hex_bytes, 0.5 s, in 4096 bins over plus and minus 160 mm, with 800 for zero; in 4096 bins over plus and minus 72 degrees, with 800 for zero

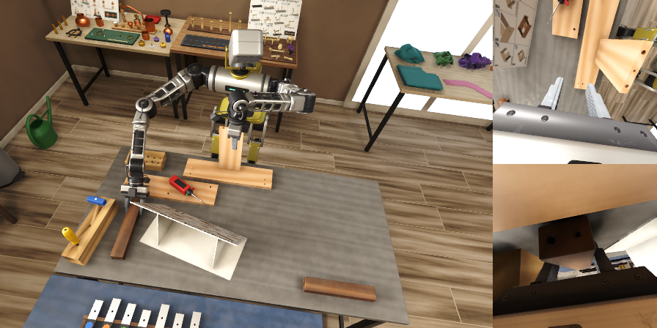R -419 1143 611, -4 71 -71, 100 0 -6, 52. L 19 820 767, 0 100 0, 19 0 98, 42. Base. Camera 1921, 6 78 62, 100 -8 0

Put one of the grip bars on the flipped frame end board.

6EF7FE6EE8008008009E68008008008008008009EB800800800
